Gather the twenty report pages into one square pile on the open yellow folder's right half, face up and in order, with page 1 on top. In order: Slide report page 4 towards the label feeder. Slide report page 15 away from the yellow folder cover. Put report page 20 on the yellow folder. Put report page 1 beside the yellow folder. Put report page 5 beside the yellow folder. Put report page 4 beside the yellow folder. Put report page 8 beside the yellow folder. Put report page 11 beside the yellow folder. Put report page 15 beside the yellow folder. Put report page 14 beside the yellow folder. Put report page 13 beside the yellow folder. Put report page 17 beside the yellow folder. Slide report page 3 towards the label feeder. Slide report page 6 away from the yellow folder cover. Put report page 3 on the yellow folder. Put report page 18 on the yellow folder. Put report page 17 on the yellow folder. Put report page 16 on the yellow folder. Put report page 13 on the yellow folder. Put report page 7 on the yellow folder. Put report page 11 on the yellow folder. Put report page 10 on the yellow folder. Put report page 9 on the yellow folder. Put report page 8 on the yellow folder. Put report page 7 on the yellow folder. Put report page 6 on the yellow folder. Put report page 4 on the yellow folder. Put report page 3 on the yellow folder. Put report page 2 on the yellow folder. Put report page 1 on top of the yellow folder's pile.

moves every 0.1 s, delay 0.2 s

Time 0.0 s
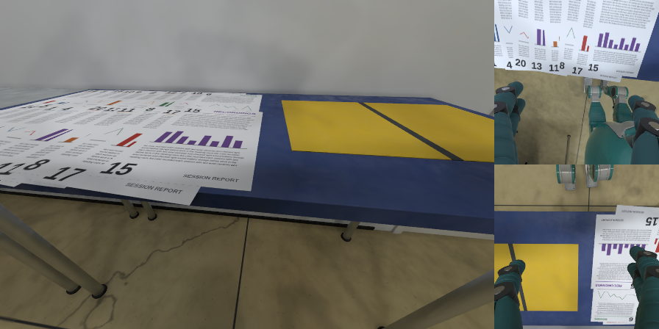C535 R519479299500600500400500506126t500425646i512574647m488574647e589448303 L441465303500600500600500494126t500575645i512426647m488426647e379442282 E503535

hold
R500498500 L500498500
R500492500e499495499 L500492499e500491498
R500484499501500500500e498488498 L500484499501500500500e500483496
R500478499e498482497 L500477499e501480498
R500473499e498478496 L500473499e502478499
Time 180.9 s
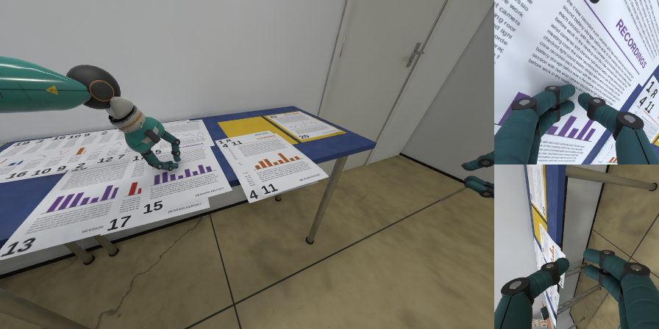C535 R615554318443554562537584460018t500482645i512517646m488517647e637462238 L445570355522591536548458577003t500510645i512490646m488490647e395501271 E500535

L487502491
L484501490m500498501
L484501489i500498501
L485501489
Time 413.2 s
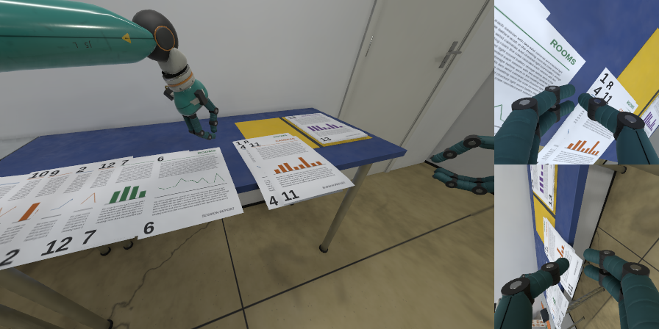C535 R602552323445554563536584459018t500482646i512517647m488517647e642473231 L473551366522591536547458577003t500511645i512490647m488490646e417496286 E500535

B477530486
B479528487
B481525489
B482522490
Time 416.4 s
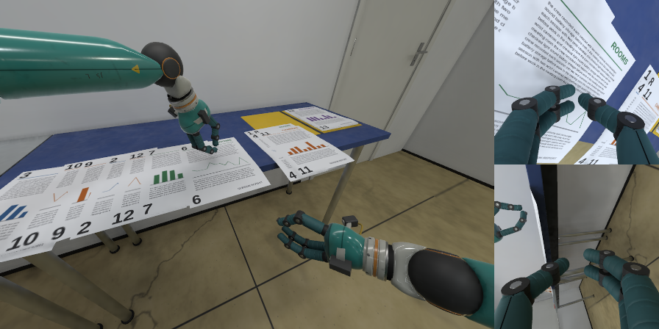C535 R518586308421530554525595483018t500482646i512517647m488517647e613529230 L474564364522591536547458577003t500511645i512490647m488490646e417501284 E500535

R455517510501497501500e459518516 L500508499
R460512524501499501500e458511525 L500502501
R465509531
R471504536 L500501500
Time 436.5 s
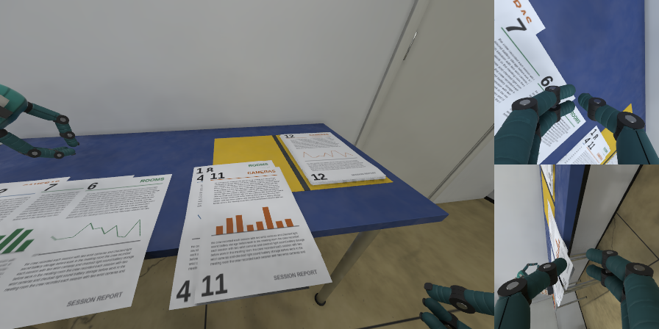C535 R559569270437535570523594475024t500479645i512520646m488520647e629503177 L395546335518587546532450581003t500511645i512490647m488491647e365480239 E500535

R459511511501500501500
R465507519 L500500501
R470503524
R476501524
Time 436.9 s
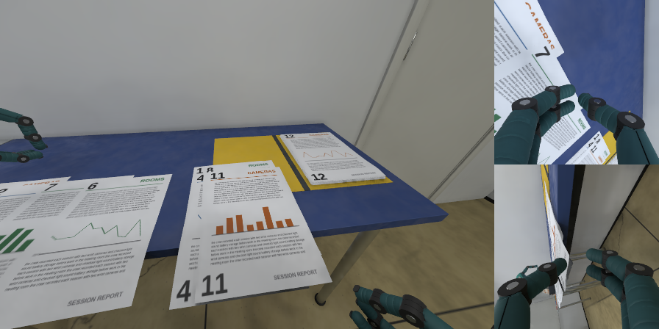C535 R539575273436530571520595478024t500479645i512520646m488520647e618520178 L385545331517586547530450581003t500511645i512490647m488491647e362475232 E500535

R481500521
R489500513
L500500500
hold
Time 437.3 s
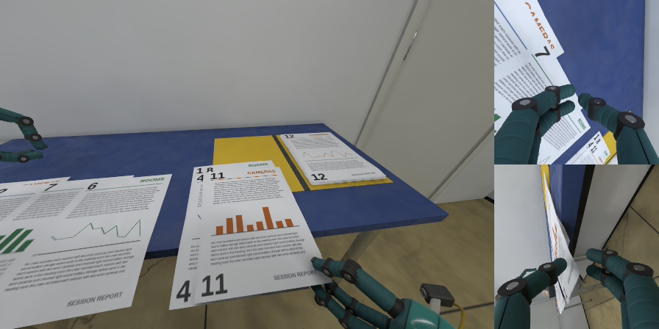C535 R529575283436530571521595478024t500479645i512520646m488520647e613529188 L385545331517586547530450581003t500511645i512490647m488491647e362475232 E500535

R500500499
hold
R501500500
R503500501t500504500i500496500m500496500
Ri500495500m500495500
Rt500504500m500495500
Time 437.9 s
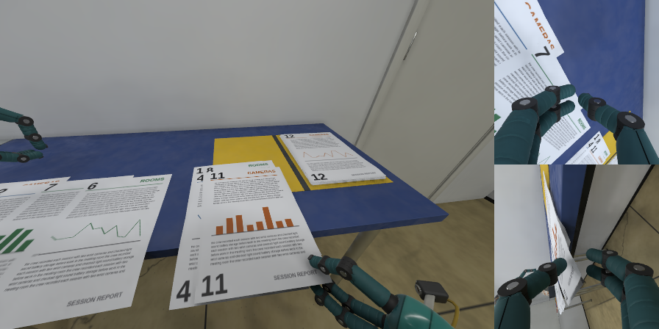C535 R529576283436531571521595477024t500479645i512520646m488520647e613530189 L385545331517586547530450581003t500511645i512490647m488491647e362475232 E500535

Rt500504500i500495500m500495500
Rt500504500i500495500m500495500
Rt500504500i500495500m500495500
Rt500504500i500495500m500495500
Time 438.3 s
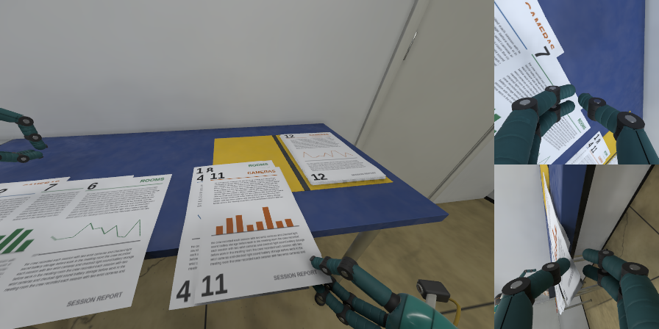C535 R530576283436531571521595477014t500484645i512515647m488514647e613530189 L385545331517586547530450581003t500511645i512490647m488491647e362475232 E500535

Rt500504500i500495500m500495500
Rt500504500i500495500m500495500
Rt500504500i500495500m500495500
Rt500505500i500495500m500495500
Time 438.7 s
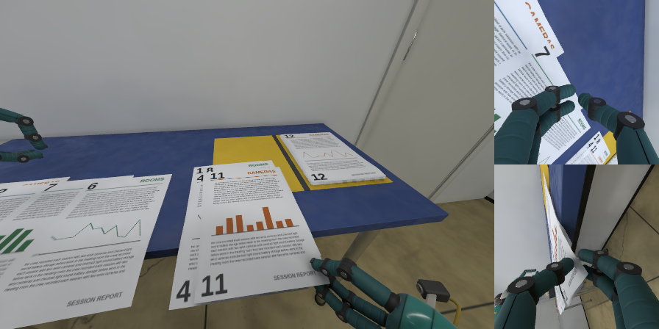C535 R530576283436531571521595477003t500489645i512509647m488509647e613530189 L385545331517586547530450581003t500511645i512490647m488491647e362475232 E500535

Rt500505500i500495500m500494500
Rt500506499i500494499
Rt500503499i500497499m500496499
R500497500t500507497i500495498m500494497
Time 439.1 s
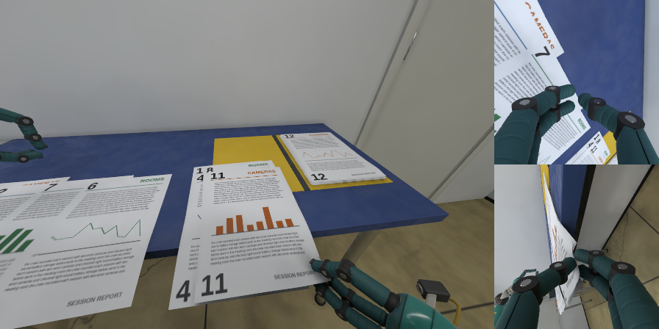C535 R530576283436531571521595477000t500491646i512505647m488505648e613530189 L385545331517586547530450581003t500511645i512490647m488491647e362475232 E500535

R499483502498500499500i500495498
R497467504496500497500m500494497
R492457509496500496500
R488453514496500496500e516491536
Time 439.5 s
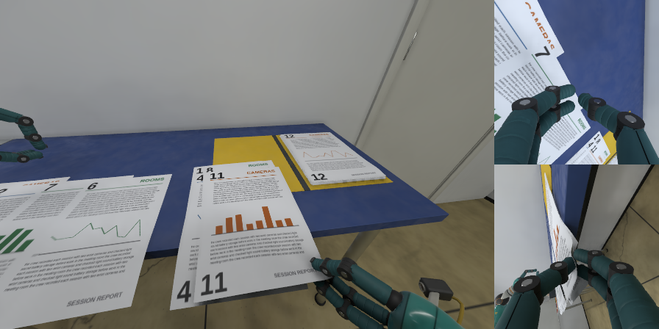C535 R530572284437532570521595476000t500492647i512505648m488505648e615528191 L385545331517586547530450581003t500511645i512490647m488491647e362475232 E500535

R484452517
R482454519
R482454521501500501500
R482455522502500502500
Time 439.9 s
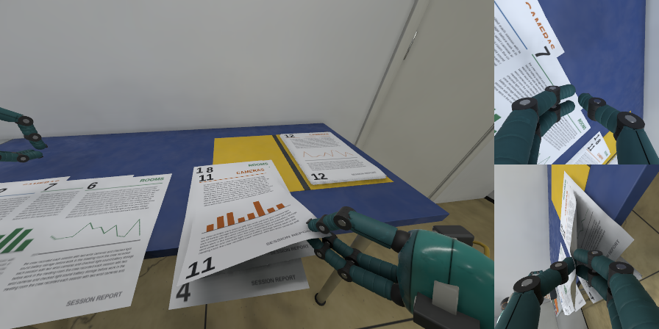C535 R525552289438539568526592471000t500492646i512505648m488505648e622524205 L385545331517587547530450581003t500511645i512490647m488491647e362474232 E500535

R482456525503500502500e489504542
R483457527503500503500e486503542
R484458529504500504500
R485459530504500504500
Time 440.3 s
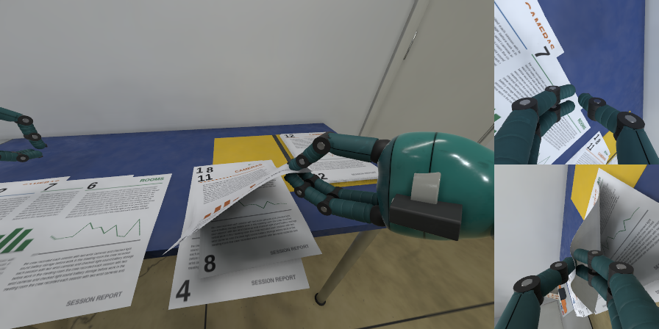C535 R517532299438536569525593473000t500492646i512505648m488505648e619525225 L385545331517586547530450581003t500511645i512490647m488491647e362474232 E500535

R487459531504500504500
R491459531504500504500e488489537
R500460531504500504500
R508460533504500503500
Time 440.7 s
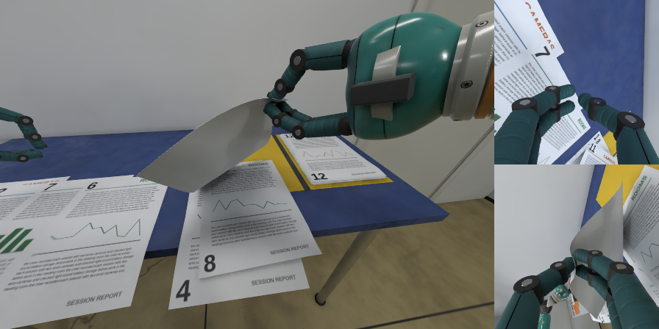C535 R510514312435529571519596479000t500492646i512505648m488505648e614522244 L385545331517587547530450581003t500511645i512490647m488491647e362474232 E500535

R513461533504500503500
R516463534503500503500e509472516
R518469536503501503500
R518477539
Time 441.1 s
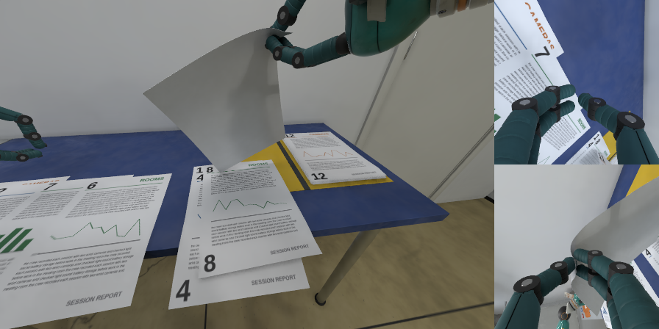C535 R513496326434521572514598484000t500492646i512505648m488505648e615511256 L385545331517586547530450581003t500511645i512490647m488491647e362474232 E500535

R520487544
R521495547501500501500
R521500548e505468512
R521501548500501500500e504455515
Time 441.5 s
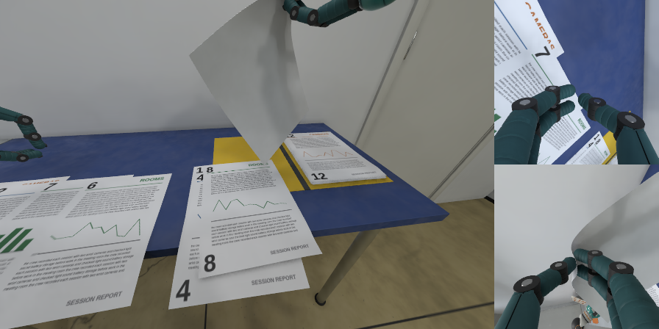C535 R521486344434518573512598486000t500492646i512505648m488505648e618499261 L385545331517586547530450581003t500511645i512490647m488491647e362474232 E500535

R521500547e501448516
R520499544e495449517
R516501534500501500500e492458514
R510500522
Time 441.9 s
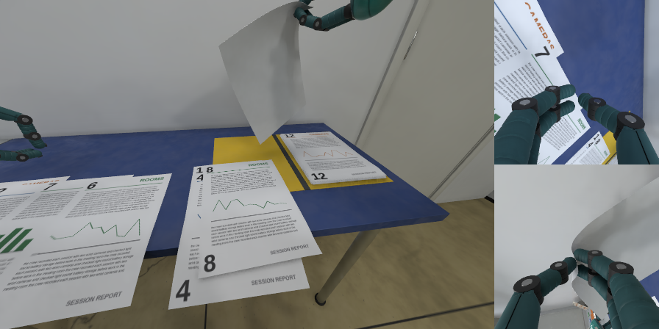C535 R529485365434517573511599487000t500492646i512505648m488505648e619481268 L385545331517586547530450581003t500511645i512490647m488491647e362474232 E500535

R507501516
R507501516500501500500
R509499516
R508502515
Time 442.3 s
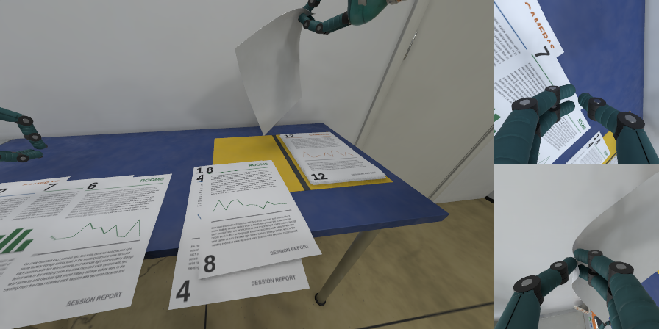C535 R534486377435517574511599487000t500492646i512505648m488505648e615462273 L385545331517587547530450581003t500511645i512490647m488491647e362474232 E500535

R511500524
R516502538499501500500
R514500535
R507500517
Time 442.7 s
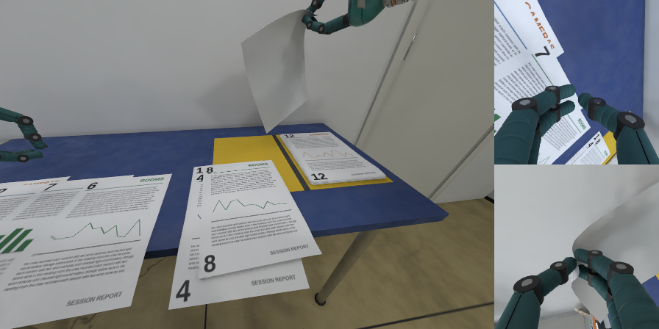C535 R539486386435517574511599487000t500492646i512505648m488505648e608452278 L385545331517586547530450581003t500511645i512490647m488491647e362474232 E500535

hold
hold
hold
hold
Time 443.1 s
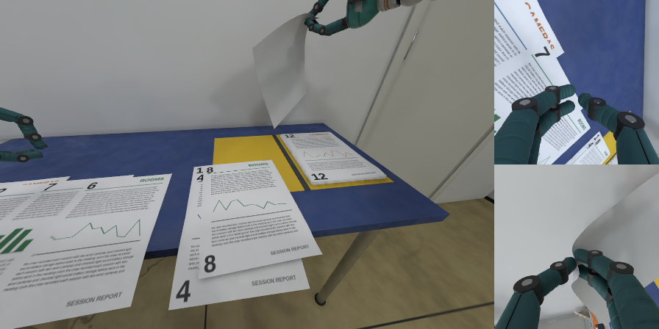C535 R543486395435517574511599487000t500492646i512505648m488505648e599450283 L385545331517587547530450581003t500511645i512490647m488491647e362474232 E500535

hold
hold
R500500500
hold
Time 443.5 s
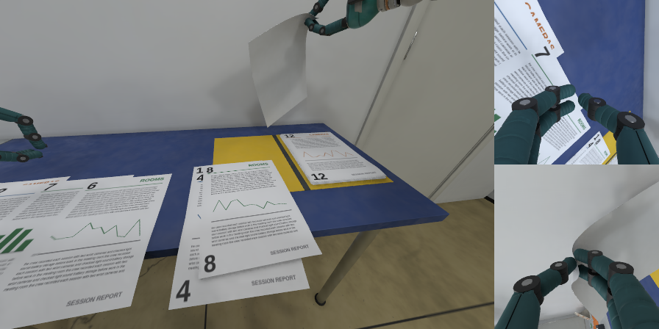C535 R543486395436517575511599486000t500492646i512505648m488505648e600450283 L385545331517586547530450581003t500511645i512490647m488491647e362474232 E500535

hold
hold
hold
hold
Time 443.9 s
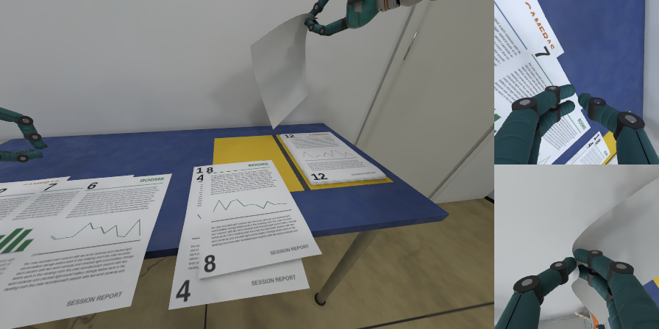C535 R543486395436517575511599487000t500492646i512505648m488505648e600450283 L385545331517586547530450581003t500511645i512490647m488491647e362474232 E500535

hold
hold
hold
hold
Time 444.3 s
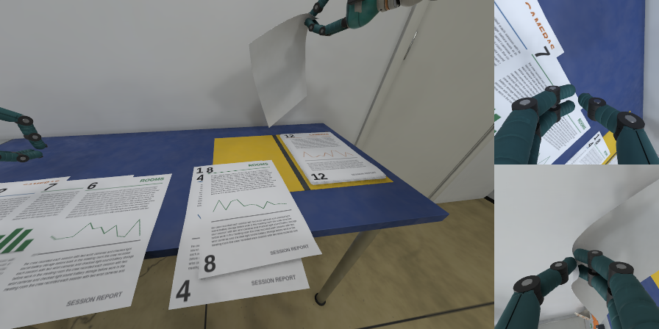C535 R543486395436517575511599487000t500492646i512505648m488505648e600450283 L385545331517586547530450581003t500511645i512490647m488491647e362474232 E500535

hold
hold
hold
hold
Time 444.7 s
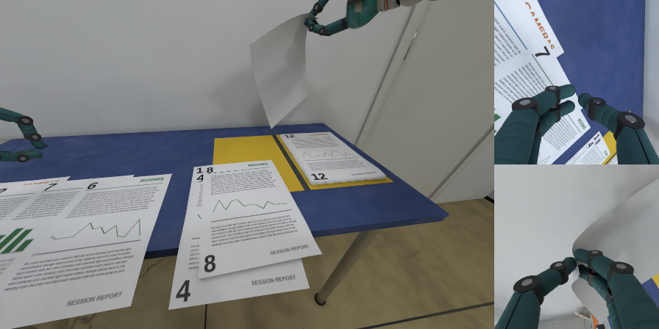C535 R543486395436517575511598487000t500492646i512505648m488505648e600450283 L385545331517586547530450581003t500511645i512490647m488491647e362474232 E500535

hold
hold
hold
hold
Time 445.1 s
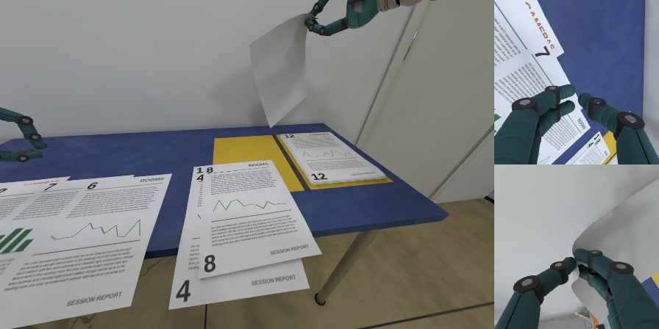C535 R543486395436517575511599487000t500492646i512505648m488505648e600450283 L385545331517586547530450581003t500511645i512490647m488491647e362474232 E500535

R504503502500502500500 L521502509499502500500
R509506503500504499500 L543503517499503501500
R513514501500504499500 L552503521499503501500
R513520496500503500500 L551503521499503501500
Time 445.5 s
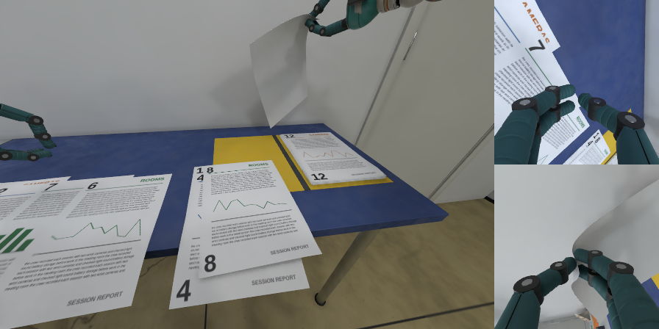C535 R544487395437517576511598486000t500492646i512505648m488505648e600451283 L391546333518587546531450581003t500511645i512490647m488491647e363476234 E500535

R517528487498502499500 L551504519498503501500
R521532479496501497500 L551503519499504501500
R525533473495500496500 L551502520499504500500
R526532470494500496500e522498482 L550503520499503500500
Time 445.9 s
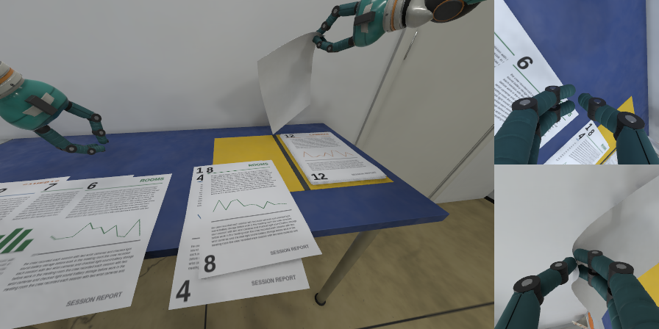C535 R551497391441520578512598484000t500492646i512505648m488505648e605456280 L414547342519588543536453581003t500511645i512490647m488491647e370486248 E500535

R527532469493500495500 L550503520499503501500
R527532469493500495500 L549504520499503501500
R527532470494500495500 L549503520499503501500
R527534469494499495500 L551503520499504501500
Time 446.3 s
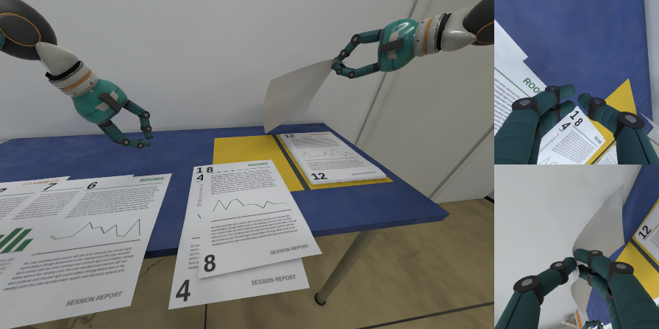C535 R562511378443531576519595475000t500492646i512505648m488505648e615456273 L436549351520589541540455579003t500511645i512490647m488491647e382493263 E500535

R525534470493499496500 L551503520499504500500
R523535472493500496500e508500490 L549504520499503500500
R521537473493500495500e506502492 L550503520499503501500
R520539474493500495500e505506494 L547502519499503501500
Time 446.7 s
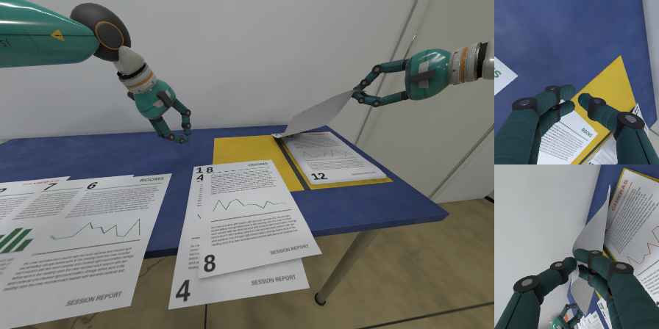C535 R574527365446542572525591466000t500492646i512505648m488505648e622457265 L459550360522590537545457578003t500511645i512490647m488491647e399496277 E500535

R519542476493500494500e504510497 L529502511
R517543478492500494500e501510501 L509502503
R513541480492500494500e498511505
R510538484493500495500
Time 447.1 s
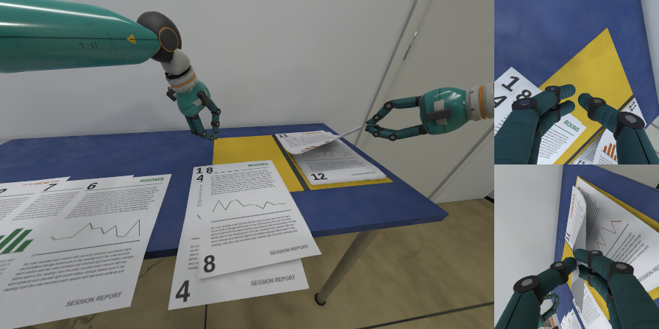C535 R583545354450554567532584457000t500492646i512505648m488505648e625460262 L475552366522591535548459577003t500511645i512490647m488491647e417496286 E500535

R509537486493500495500
R507531489494500495500
R504517493496500497500
hold
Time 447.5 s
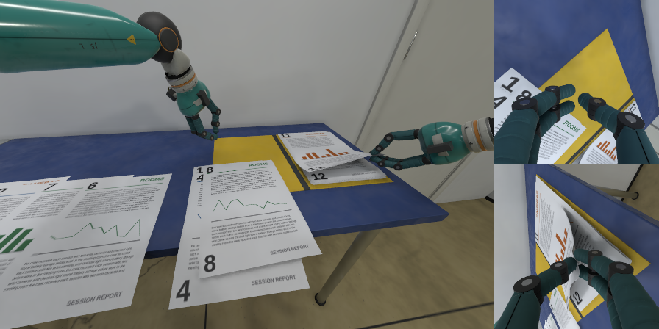C535 R588562347454565561539576448000t500492646i512505648m488504648e624465264 L475552366522591536548458577003t500511645i512490647m488491647e417496286 E500535

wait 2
L500500500
hold
R500500501
hold
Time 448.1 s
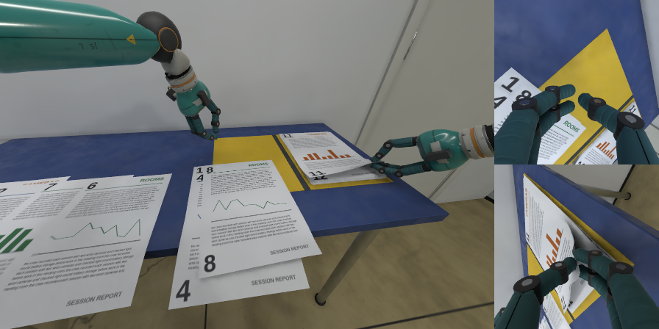C535 R589565345455567559540574446000t500492646i512505648m488504648e623466265 L475552366522591536548458577003t500511645i512490647m488491647e417496286 E500535

hold
hold
R503501497
R505502495
Rt500503498i500498498m500498498
